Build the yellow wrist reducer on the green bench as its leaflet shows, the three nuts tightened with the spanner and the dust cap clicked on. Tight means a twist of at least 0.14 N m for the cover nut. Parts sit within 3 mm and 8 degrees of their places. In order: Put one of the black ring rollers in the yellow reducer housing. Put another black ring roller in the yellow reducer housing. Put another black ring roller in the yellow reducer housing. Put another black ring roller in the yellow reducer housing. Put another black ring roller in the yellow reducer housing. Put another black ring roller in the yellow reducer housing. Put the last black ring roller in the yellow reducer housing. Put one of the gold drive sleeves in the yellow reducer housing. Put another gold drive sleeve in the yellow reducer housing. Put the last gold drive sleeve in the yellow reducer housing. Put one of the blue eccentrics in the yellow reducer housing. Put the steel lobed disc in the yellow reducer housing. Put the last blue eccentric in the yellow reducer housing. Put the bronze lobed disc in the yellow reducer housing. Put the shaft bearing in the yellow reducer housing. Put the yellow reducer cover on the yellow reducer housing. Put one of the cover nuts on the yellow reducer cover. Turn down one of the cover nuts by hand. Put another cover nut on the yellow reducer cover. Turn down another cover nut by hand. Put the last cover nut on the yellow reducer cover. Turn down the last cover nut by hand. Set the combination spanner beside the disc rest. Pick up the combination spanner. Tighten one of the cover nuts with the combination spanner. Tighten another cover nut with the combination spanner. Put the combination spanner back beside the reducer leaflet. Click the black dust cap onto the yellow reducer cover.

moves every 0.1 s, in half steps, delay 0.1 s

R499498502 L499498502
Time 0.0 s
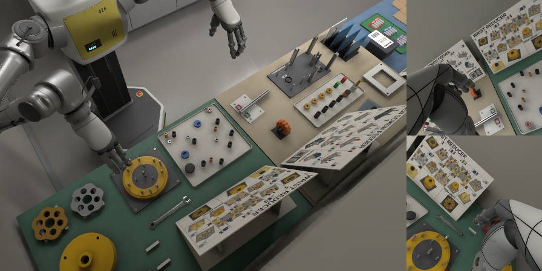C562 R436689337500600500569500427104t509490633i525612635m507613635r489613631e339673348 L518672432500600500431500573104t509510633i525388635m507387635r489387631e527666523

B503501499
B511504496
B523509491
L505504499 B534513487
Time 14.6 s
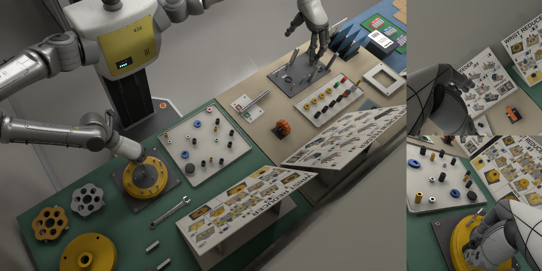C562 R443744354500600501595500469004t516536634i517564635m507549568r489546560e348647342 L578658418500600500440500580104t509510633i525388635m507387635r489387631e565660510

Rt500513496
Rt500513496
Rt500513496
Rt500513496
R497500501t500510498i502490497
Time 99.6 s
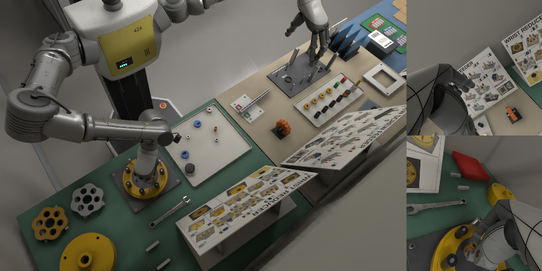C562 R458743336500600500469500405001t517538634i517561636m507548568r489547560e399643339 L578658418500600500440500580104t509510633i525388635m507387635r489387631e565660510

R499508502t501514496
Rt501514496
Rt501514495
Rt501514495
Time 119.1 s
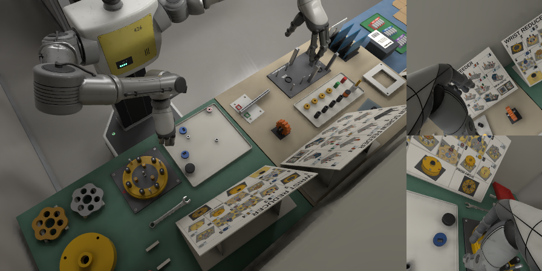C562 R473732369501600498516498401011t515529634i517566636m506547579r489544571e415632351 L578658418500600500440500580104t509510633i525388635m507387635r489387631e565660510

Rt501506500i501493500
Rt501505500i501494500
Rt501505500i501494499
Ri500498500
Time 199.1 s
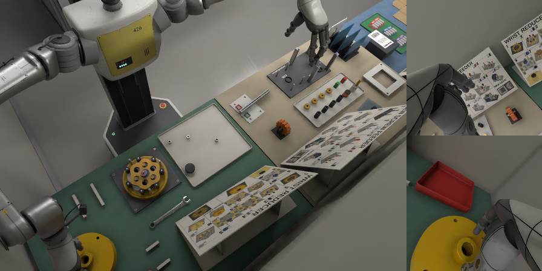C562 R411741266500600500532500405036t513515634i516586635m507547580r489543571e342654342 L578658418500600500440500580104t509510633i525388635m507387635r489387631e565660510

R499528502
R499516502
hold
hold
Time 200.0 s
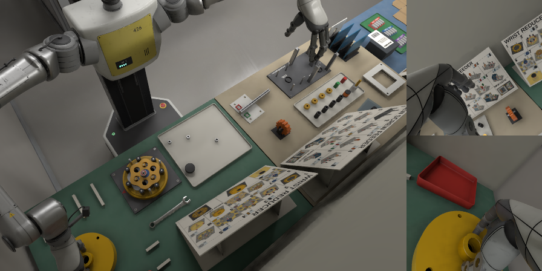C562 R411745266500600500532500405030t513518634i516582636m507547580r489543571e343656341 L578658418500600500440500580104t509510633i525388635m507387635r489387631e565660510

Ri500495500
Rt501503500i500495500
Rt501504500i500495500
Rt501504500i500499500
Rt500508499i501490498
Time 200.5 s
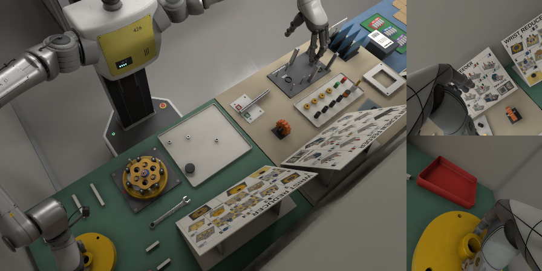C562 R411745266500600500532500405024t514522634i516577636m507547580r489543571e343656341 L578658418500600500440500580104t509510633i525388635m507387635r489387631e565660510

Rt502525494i503473492m500500497r500501497
Rt504541485i506459482r500500497
R498494503t505544482i508457479m500500496r500500497
R498482503t505546482i507456479m500500497r500500497
R501464503t505545482m500500497r500500497
R503438502t505544482m500500497r500500497
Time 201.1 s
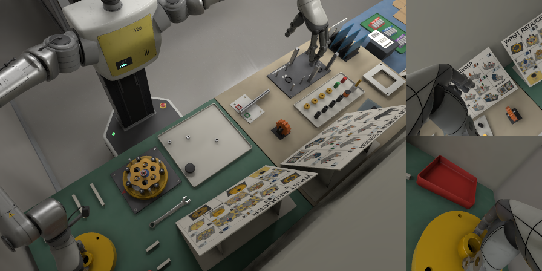C562 R411744266499600500532500405021t514524634i516575635m507547576r489544567e342656341 L578658418500600500440500580104t509510633i525388635m507387635r489387631e565660510

R503414507t505544481i507455478m500500497r500501497
R507404516t505544482m500500497r500501497
R515408530500502500500t505544482m500500497r500501497
R526432551500510500500t505543483m500500497e504466512
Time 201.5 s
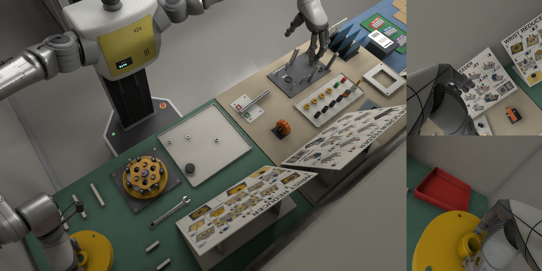C562 R411730267500600500532500405021t514525634i516576635m507547572r489544563e339652344 L578658418500600500440500580104t509510633i525388635m507387635r489387631e565660510

R537456569500518500500t505543482m500501497r500501498e514464508
R545476581502522501500t505543482e525468501
R545488584502522501500t505543482m500501499r499502499
R544494585502520501500t504543482
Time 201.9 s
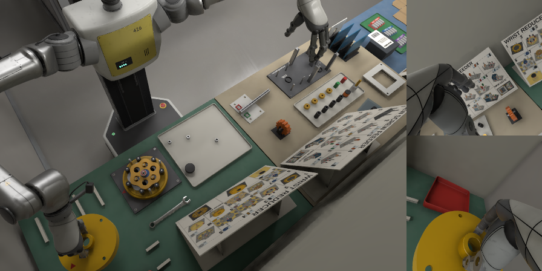C562 R418721279500600500521500402021t514525634i516576635m507548568r489546560e339645347 L578658418500600500440500580104t509510633i525388635m507387635r489387631e565660510

R545494588500520500500t504543482
R545494588500520500500t504543482
R546494586501520503500t504543482e558472489
R546494586501520503500t504543482e567470489
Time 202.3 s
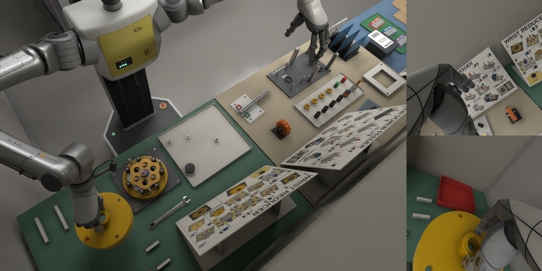C562 R427721297501600500507499400022t514525634i516576635m507548568r488547560e345641346 L578658418500600500440500580104t509510633i525388635m507387635r489387631e565660510

R546496586502520501500t504543482e572472490
R544496585502520501500t504543482e575476492
R544496585502520501500t504543482e582478491
R543496587500520500500t504543482e587482494
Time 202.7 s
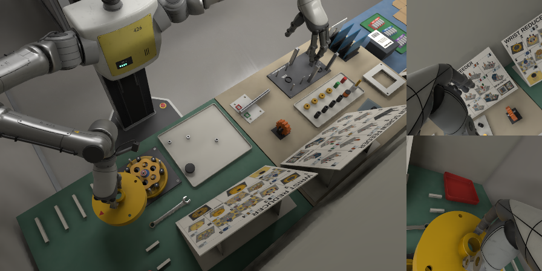C562 R438721316500600500490500400022t514525634i516576635m507548568r488547560e362634344 L578658418500600500440500580104t509510633i525388635m507387635r489387631e565660510

R544494585500520500500t504543482e590480498
R542494581502518501500t504543482e588484502
R535496573502516501500t504543482e582488503
R525504555502512501500t504543482e566496503
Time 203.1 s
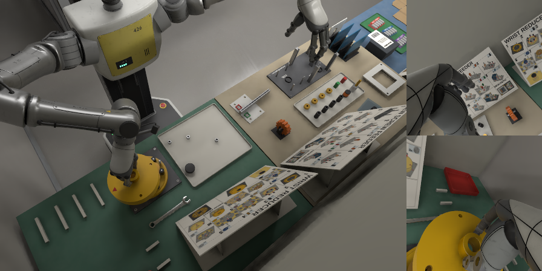C562 R446720331500600500478500402022t514525634i516576635m507548568r488547560e375630344 L578658418500600500440500580104t509510633i525388635m507387635r489387631e565660510

R514510534500508500500t504543482
R505506515t504543482
R500500504t504543482
Rt504543482
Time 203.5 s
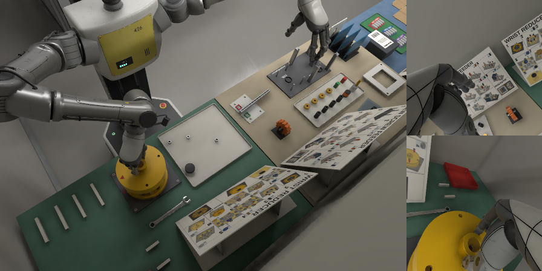C562 R450723339499600499472499404022t514525634i516576635m507548568r488547560e385630345 L578658418500600500440500580104t509510633i525388635m507387635r489387631e565660510

Rt504543482
Rt503543482
Rt503543482
R497494501t503543482
R496494500t503543482
Rt503543482
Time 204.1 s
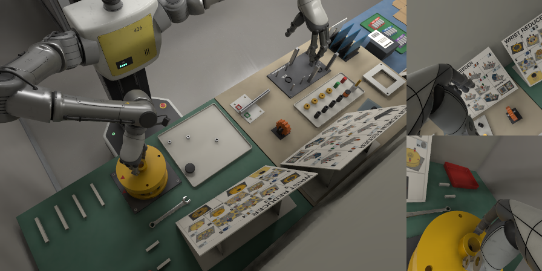C562 R450723339500600500472500404022t514525634i516576635m507548568r488547560e385630344 L578658418500600500440500580104t509510633i525388635m507387635r489387631e565660510

Rt503543482
Rt503543482
Rt503543483
R496496502501500498500t503543483
R495500504500498496500t503543482
R495504504500496496500t503543482
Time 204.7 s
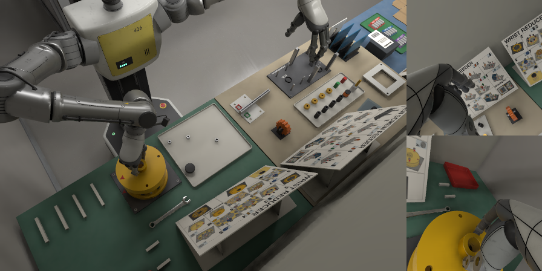C562 R450723339500600500472500404022t514525634i516576635m507548568r488547560e384630344 L578658418500600500440500580104t509510633i525388635m507387635r489387631e565660510

R496506502t503543482
R497506501t503543482
R499506502t503543483
R499506502t503543483
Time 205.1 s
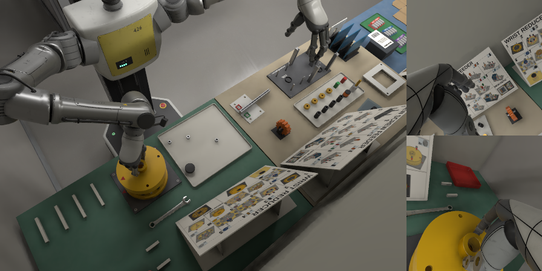C562 R450725339502600500474501404022t514525634i516576635m507548568r488547560e384631344 L578658418500600500440500580104t509510633i525388635m507387635r489387631e565660510

R496506502t503543482
R496506502t503543482
R496506502t503543482i508453478
R499506502t502543483
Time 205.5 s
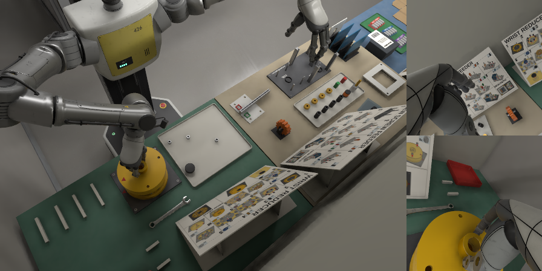C562 R450728340502600500474501404022t514525634i516576635m507548568r488547560e385632343 L578658418500600500440500580104t509510633i525388635m507387635r489387631e565660510

R499506502t502543482
R497504501t503543482
R497504501t502543482
R497504501t502543482
